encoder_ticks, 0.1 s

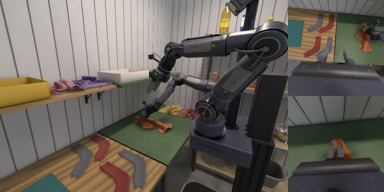R joints 0 80 21 78 -138 43 115, 679 -27 53, 76 1 -65, 1 -100 0, 8. L joints -14 -27 -10 121 -29 57 9, 336 302 424, 50 0 -87, 0 -100 0, 49. Torso joints 591. Base. Camera -39 904 585, 56 -79 -27, -82 -58 1
2052,2962,2284,2933,474,2536,3362,8,1884,1745,1934,3429,1721,2701,2148,49,591,0,0,2048

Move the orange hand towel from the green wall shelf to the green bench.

2050,3011,2273,2833,487,2490,3326,4,1884,1745,1934,3429,1721,2701,2147,49,591,0,0,2048
